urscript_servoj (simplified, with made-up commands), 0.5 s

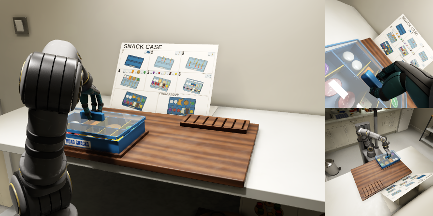R joints -60 -30 -30 124 -41 54 46, 386 89 98, 0 -1 -100, 100 -1 0, 11, tips 13 27 104, 17 51 105, 3 51 105. Torso joints 392. Base. Camera -365 -441 406, 88 35 -31, 36 -93 -2
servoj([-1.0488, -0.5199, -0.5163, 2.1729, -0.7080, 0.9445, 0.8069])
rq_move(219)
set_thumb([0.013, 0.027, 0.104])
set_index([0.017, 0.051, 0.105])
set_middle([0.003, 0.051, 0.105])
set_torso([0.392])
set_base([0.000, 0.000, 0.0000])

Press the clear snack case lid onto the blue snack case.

servoj([-1.0365, -0.5213, -0.5185, 2.2236, -0.7286, 0.8881, 0.8161])
rq_move(255)
set_thumb([0.013, 0.039, 0.100])
set_index([0.017, 0.043, 0.102])
set_middle([0.003, 0.047, 0.103])
